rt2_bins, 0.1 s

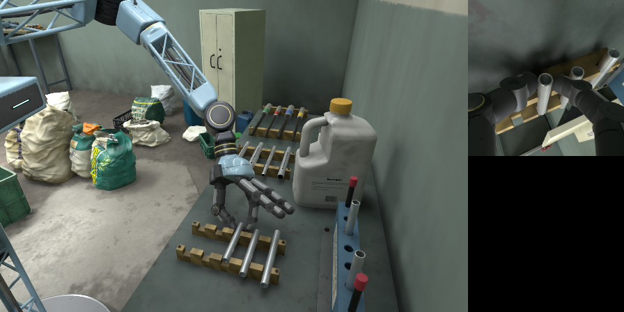R 675 81 858, 21 -62 -76, 87 -24 44, 14, tips 0 -21 176, 30 124 157, 0 16 178, -30 122 159. Camera 677 -473 1364, -3 87 -49, 100 3 0

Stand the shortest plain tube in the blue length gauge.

0 128 128 128 128 127 128 247 128 133 126 128 127 129 128 124 125 128 127 129
